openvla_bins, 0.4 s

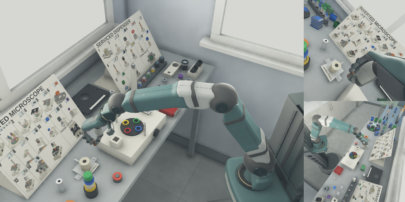R -230 159 1236, 0 76 65, -98 -14 17, 6, tips 16 36 123, 24 56 124, 6 58 124. Base. Camera 1930, 1 -73 -68

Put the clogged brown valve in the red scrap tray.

179 86 158 124 152 145 0 128 128 128 128 128 128 128 127 128 128 128 128
